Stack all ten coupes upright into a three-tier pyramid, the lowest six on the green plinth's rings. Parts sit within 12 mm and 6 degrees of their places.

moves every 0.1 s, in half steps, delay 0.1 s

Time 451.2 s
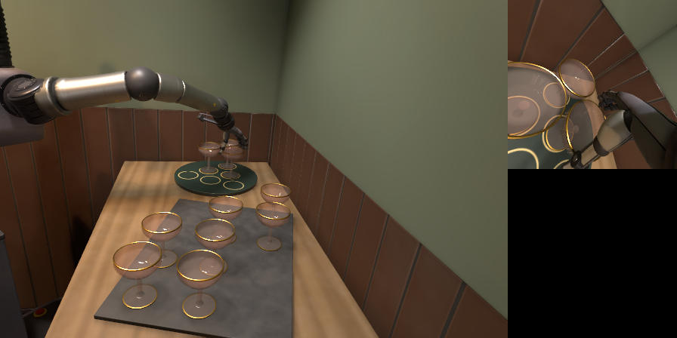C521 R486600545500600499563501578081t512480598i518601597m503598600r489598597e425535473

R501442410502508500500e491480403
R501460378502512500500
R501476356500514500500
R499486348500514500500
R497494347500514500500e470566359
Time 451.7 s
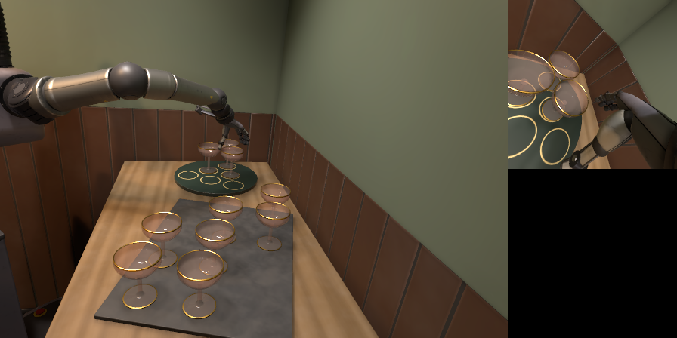C521 R487592522500600500568500573081t513481599i517598599m503598600r489598597e422533450

R495500349500514502500e466624363
R495502353500514502500e460670385
R497504351498516502500e454676414
R501502346498518500500e449644436
R502502338498520500500e444602444
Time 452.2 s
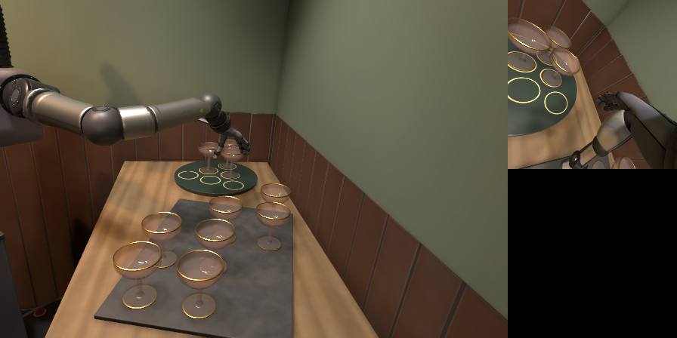C521 R487592494500600501575499567081t513481599i517598599m503598600r489598597e415560429

R502500332498518500500
R502498332496518500500
R502498334496516500500
R502502338498516502500
R502506344498516502500
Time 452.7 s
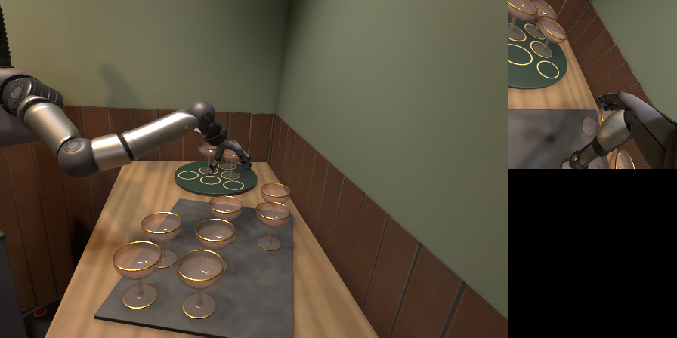C521 R488592462500600501582499558081t513481599i517598599m503598600r489598597e405573421

R501510354498514500500
R499516382e479522490
R498520414e484518495
R500516450
hold
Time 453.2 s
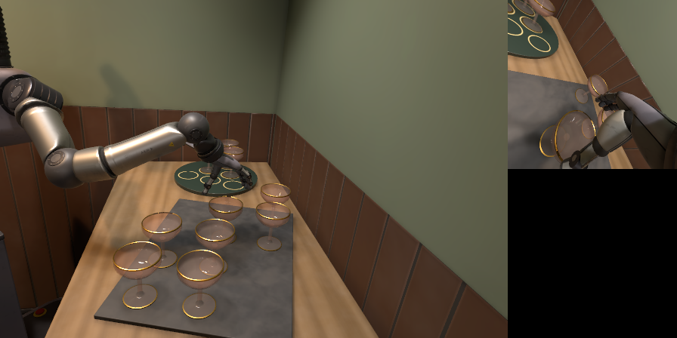C521 R488595440500600500585500553081t513481599i517598599m503598600r489598597e400577419

R499502492
hold
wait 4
R500500504
R502500506
hold
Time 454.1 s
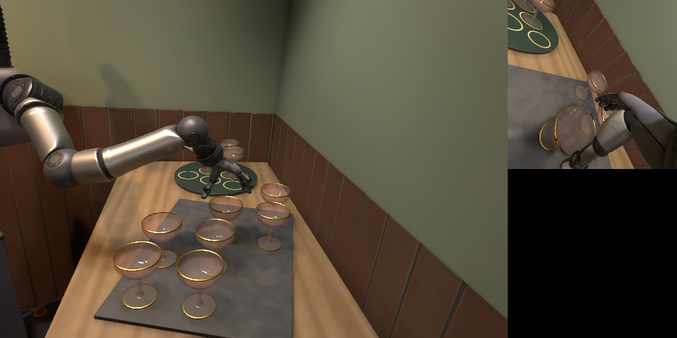C521 R488596439500600500585500553081t513481599i517598599m503598600r489598597e400577418

hold
hold
hold
R498520502
R498540502t500502501i500496503m500496503r500497502
R498554502500500502500t500503501i500495503m500495503r500497503
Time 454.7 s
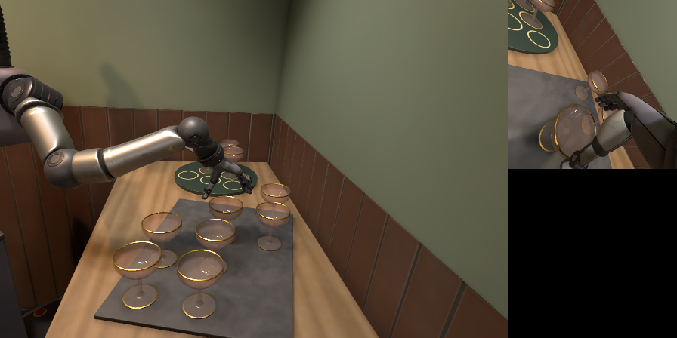C521 R488598439500600500585500553081t513481599i517597600m503598601r489598597e400578418

R498554502i500494504m500495503r500497503
R500540502t500503502i500492504m500494503r500496503
Rm500495502r500494503
R498510502t500503501i500494502m500495501r500493502
R498504502t500505502i500501500m500495500r500493501
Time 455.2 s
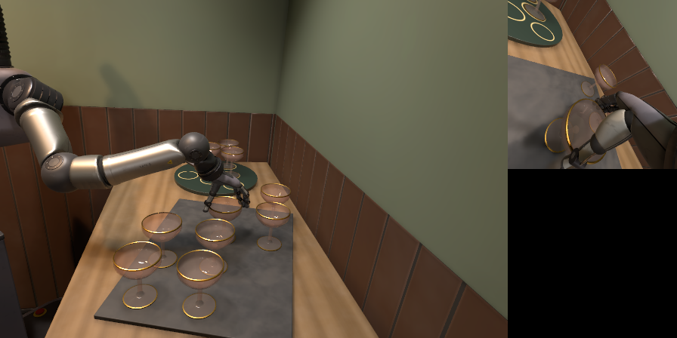C521 R488605439500600500585500553081t513484601i517589604m503589605r490591602e398580418

R498504502t500501500m500495500r500495500
Rm500494501r500495500
Rt500504501i500497501m500498500
Rt500516504i500490503m500496501
R498500502t500528505i500484504m500493501r500499500
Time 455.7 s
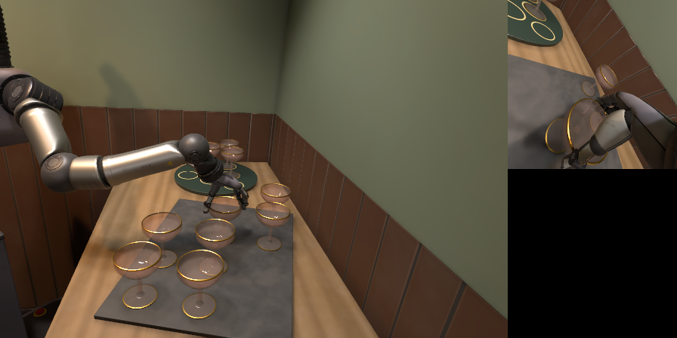C521 R488606439499600500585501553081t513487602i517589604m503586605r490584602e398580418

Rt501529504i500483504m500491501
Rt501528503m500489500r500499500
hold
R500498504i499482504
R499482510r500495501
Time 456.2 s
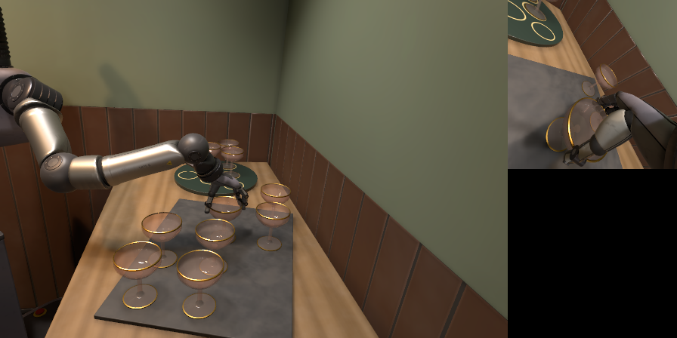C521 R488606439499600500585501553081t513491603i518590604m503587605r490584602e398580418

R496466522500502500500
R490456553500506498500e506498502
R480454585500514500500t498525502i500480504m500487500e506500504
R473462614500524500500e508500507
R470470630500532500500e513494509
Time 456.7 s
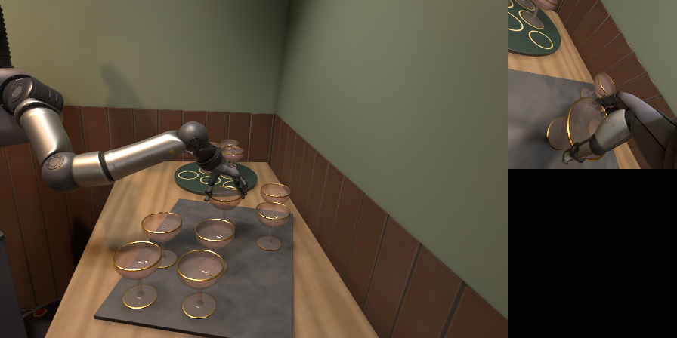C521 R486600450499600500588501547081t514490603i517589604m503587605r489583602e399579418

R470478640502536500500
R469484642502538500500
R467490644504538500500t496525502i500482504m501486501
R467492644502538500500
R467494644502538500500
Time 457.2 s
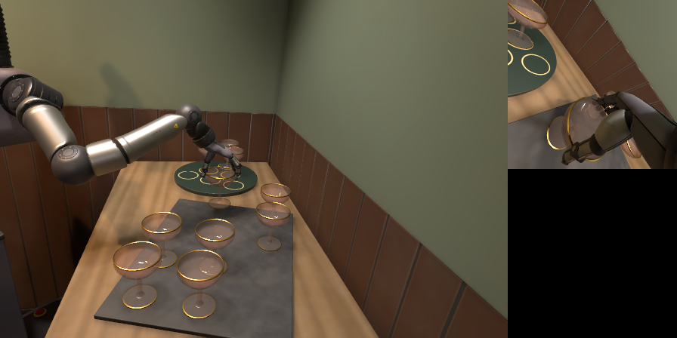C521 R480597477499600500597501524081t514490603i518589604m504588605r489583602e405573421

R467494644502540500500
R467496642504540500500
R470496640504540500500
R470496636502540500500
R470498636502540500500
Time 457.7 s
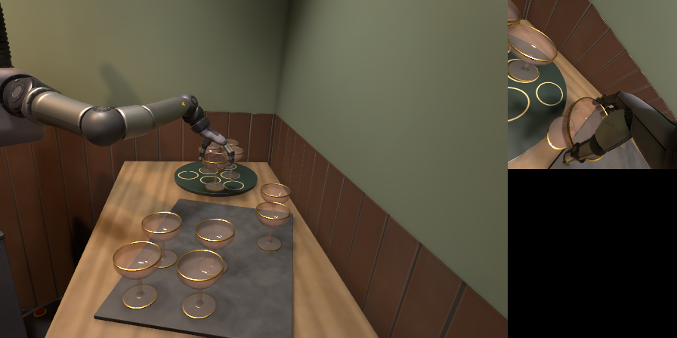C521 R475596505498600502600502498081t513490603i518590604m504588605r489584602e419548435

R468500636500536500500
R468502632502530500500
R472506610502520500500t496524502i499480504r502495501
R478506583
R484506549
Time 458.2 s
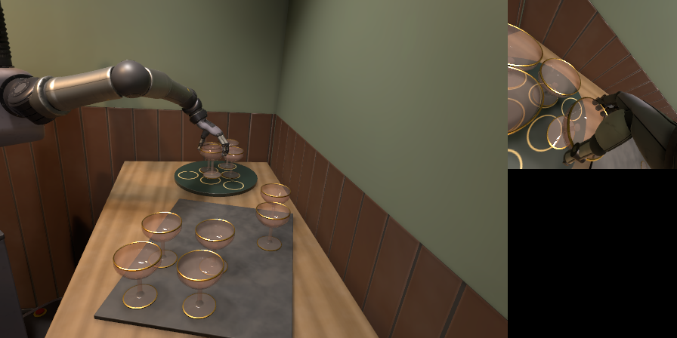C521 R470597528498600502598502479081t512490603i518589604m504588605r490584602e424530462

hold
hold
R496496504500500498500
hold
Rt499523502r500495501
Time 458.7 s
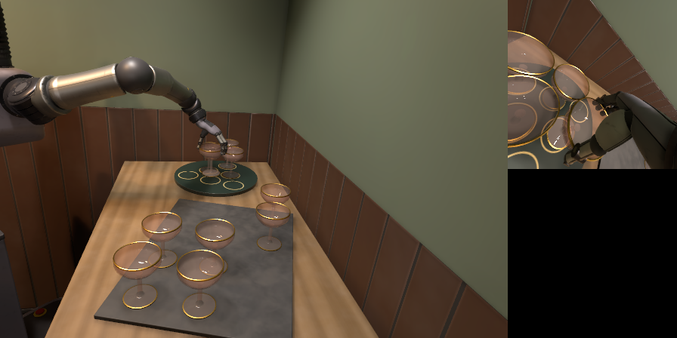C521 R469598531499600503598502479081t512490603i518589604m504588605r490584602e424530466

hold
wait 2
R498496498
R496496496
hold
hold
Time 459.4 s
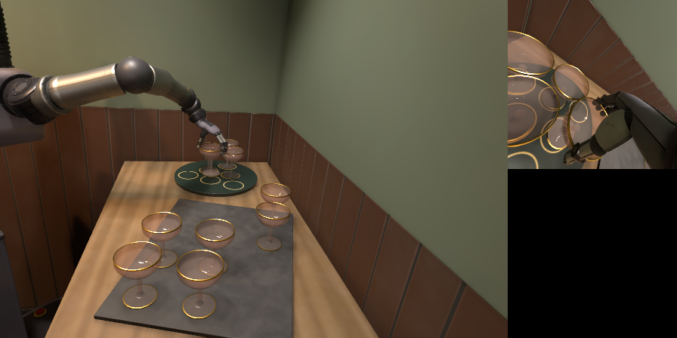C521 R469598530499600503598502479081t512490603i518589604m504588605r490584603e424530465

hold
hold
R500510500494500502500
R500522500490502503500
R500532500
R500534500494500502500t500522502i499480504r501496501
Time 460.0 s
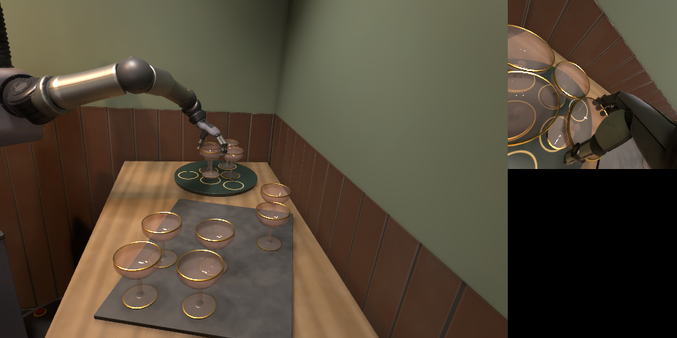C521 R469601530498600499598502478081t512490603i518589604m504588605r490584603e424530468

R498528500
R498520500
R498510500
R498504500t498516503i499485504m499489501r501498500
Rt499506502i500495502m500496501r500499500
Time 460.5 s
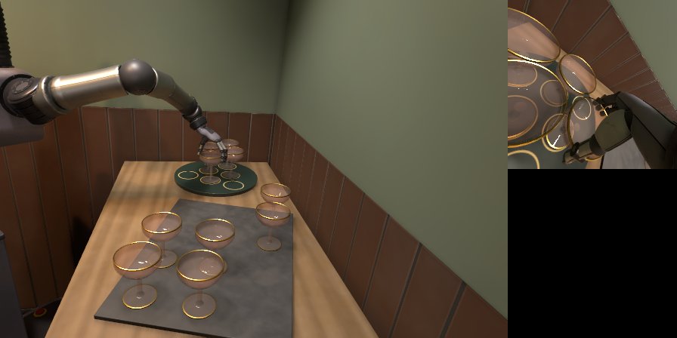C521 R469605530497600498598502479081t514490603i517590604m504588605r490584603e424531469

R498502500500498500500t500499500i500500499m500501500r500501500
Rt501500500i500501499m500503500r500503500
R496502500t501501500i500503498m500505499r500504500
Rt500499500i500506497m500505498r500505499
Rt499493496i500511493m500509495r500511495
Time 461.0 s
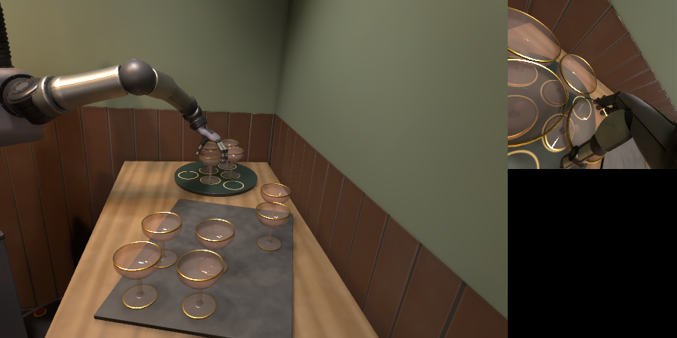C521 R469605530498600498598502479081t514485602i517594602m504592605r490588603e424531469

Rt499492495i500512491m500507496r500510495
R498496500t499495496i501511491r500508496
R498474500502500498500t499500499i500501498e499498488
R498452496502502496500t500502501i500495503e498492478
R499436480504500496500t501502501i500493505
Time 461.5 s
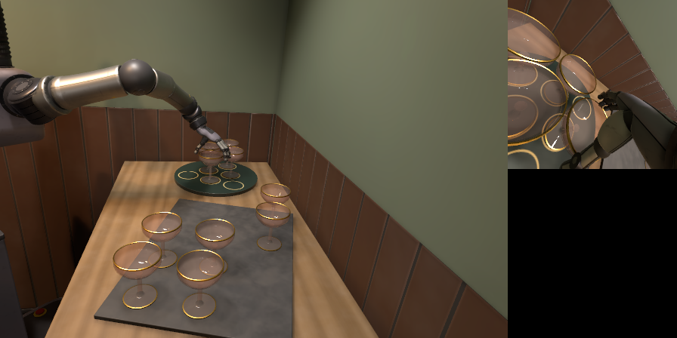C521 R469603530498600499598502479081t513480598i518603596m504598601r490598598e424531468

R503436454502498496500t500501501
R508448418502492498500
R512464387500488498500
R514476367500484500500
R512486361500482500500
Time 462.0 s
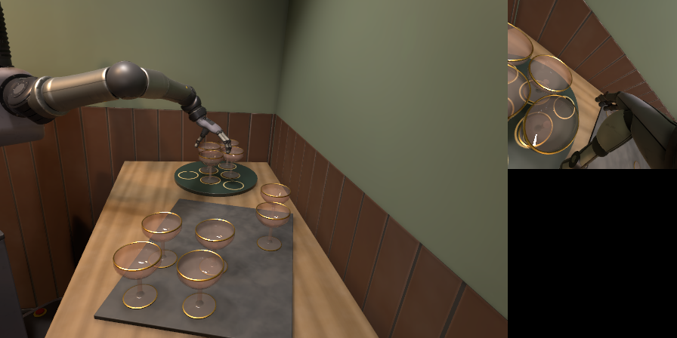C521 R472593514500600500599500484081t513481599i518598599m504599601r490598598e422534447

R510494362500482500500
R510498364500482500500e442684389
R510502362500482500500e430668415
R515500353498484500500
R516498345498484500500
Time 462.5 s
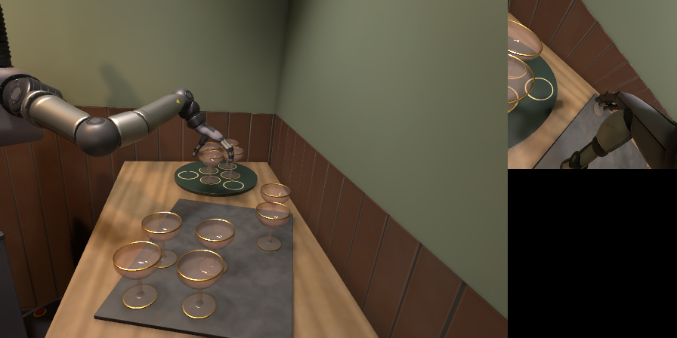C521 R474592488500600501600500497081t513481599i518598599m504599601r490598598e411566425

R516498345498484500500
R515500349498482500500
R517500351498482500500
R517502353498482500500e449542478
R517502355498482500500e457532483
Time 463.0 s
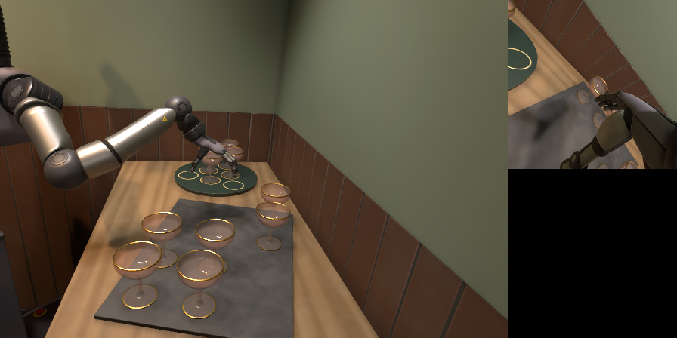C521 R478592458500600501600500509081t513481599i518598599m504599601r490598598e398579418

R515502355498482500500e467522488
R515502355498482500500e477510488
R517502357498482498500e487500491
R517504357498482498500e495492492
R516508361498484500500e502484494
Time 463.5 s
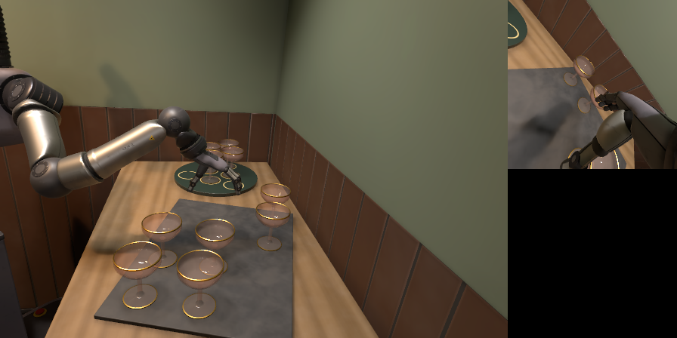C521 R482592429500600500598500521081t513481599i518598599m504599601r490598598e393582416

R514510371498488500500e510478495
R512514397498492500500e512480497
R508514424
R503512456
hold
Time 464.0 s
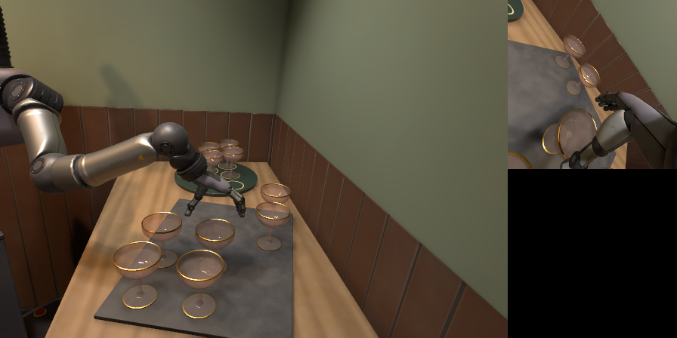C521 R484595409500600500596500526081t513481599i518598599m504599601r490598598e395579415

hold
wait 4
R500498504
R502500506
hold
hold
